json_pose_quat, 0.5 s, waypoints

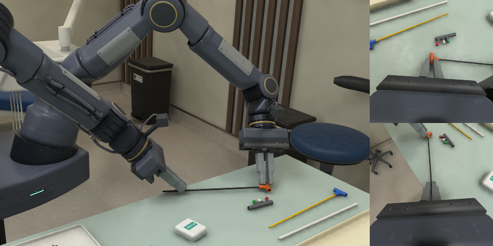R 410 296 19, 43 58 -69, 81 -59 0, 3. L 518 471 21, 45 -35 -82, -58 -82 3, 9. Camera 1062 -329 513, -67 65 -35, 68 73 4
{"right": {"position": [0.410, 0.296, 0.019], "rotation": [0.177, -0.820, -0.416, -0.350], "gripper": 0.003}, "left": {"position": [0.518, 0.471, 0.021], "rotation": [0.104, 0.910, -0.285, 0.282], "gripper": 0.009}}

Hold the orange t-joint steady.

{"right": {"position": [0.406, 0.291, 0.020], "rotation": [0.179, -0.819, -0.415, -0.354], "gripper": 0.000}, "left": {"position": [0.517, 0.468, 0.021], "rotation": [0.111, 0.909, -0.287, 0.281], "gripper": 0.000}}
